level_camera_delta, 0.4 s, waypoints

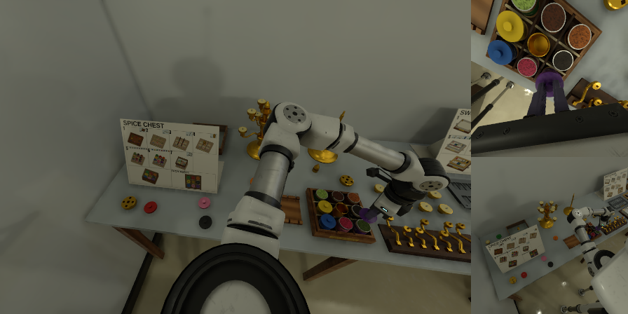R 459 567 252, -1 100 0, 79 1 61, 14. Base. Head 0 48. Camera 697, 0 74 67, 100 0 0

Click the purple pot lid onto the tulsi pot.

R505504490500500500486 B500500500 E501501
